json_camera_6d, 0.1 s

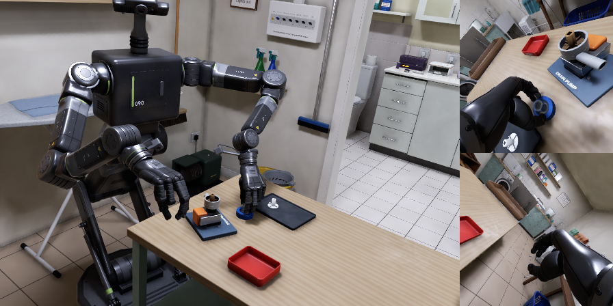R -130 141 966, 19 98 2, 83 -15 -53, 22, tips 15 28 124, 24 65 125, 6 65 125, -10 40 66, -21 39 60. L 54 178 1403, -9 92 39, -31 -39 86, 37, tips 15 -21 124, 24 -73 126, 6 -73 125, -10 -40 66, -22 -39 59. Base. Camera 1541, 9 -92 -39
{"right": {"position": [-0.130, 0.141, 0.966], "rotation": [0.520, -0.115, 0.846, 0.833, -0.152, -0.533], "gripper": 0.022, "thumb": [0.015, 0.028, 0.124], "index": [0.024, 0.065, 0.125], "middle": [0.006, 0.065, 0.125], "ring": [-0.010, 0.040, 0.066], "little": [-0.021, 0.039, 0.060]}, "left": {"position": [0.054, 0.178, 1.403], "rotation": [-0.946, 0.039, -0.321, -0.310, -0.395, 0.865], "gripper": 0.037, "thumb": [0.015, -0.021, 0.124], "index": [0.024, -0.073, 0.126], "middle": [0.006, -0.073, 0.125], "ring": [-0.010, -0.040, 0.066], "little": [-0.022, -0.039, 0.059]}, "base": [0.000, 0.000, 0.000]}

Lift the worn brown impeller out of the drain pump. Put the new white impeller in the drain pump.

{"right": {"position": [-0.130, 0.141, 0.966], "rotation": [0.521, -0.115, 0.846, 0.832, -0.152, -0.533], "gripper": 0.022, "thumb": [0.015, 0.028, 0.124], "index": [0.024, 0.065, 0.125], "middle": [0.006, 0.065, 0.125], "ring": [-0.010, 0.040, 0.067], "little": [-0.020, 0.039, 0.060]}, "left": {"position": [0.054, 0.174, 1.402], "rotation": [-0.946, 0.039, -0.321, -0.310, -0.395, 0.865], "gripper": 0.037, "thumb": [0.015, -0.021, 0.124], "index": [0.024, -0.073, 0.125], "middle": [0.006, -0.073, 0.125], "ring": [-0.010, -0.040, 0.065], "little": [-0.022, -0.039, 0.060]}, "base": [0.000, 0.000, 0.000]}
